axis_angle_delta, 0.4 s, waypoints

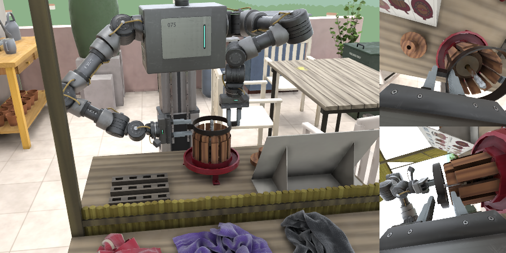R 352 -50 202, 11 99 1, -1 1 -100, 40. L 373 133 209, 0 1 -100, -11 -99 -1, 27. Base. Camera 1662 -349 802, -89 21 -41, 23 97 -2

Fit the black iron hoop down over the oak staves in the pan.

right position: 0.0 0.0 0.0; rotation: 0.02 0.02 -1.00 0.4; gripper: 0.0
left position: -0.1 0.0 0.1; rotation: -0.99 0.11 -0.04 0.5; gripper: 0.1
base: 0.0 0.0 0.0
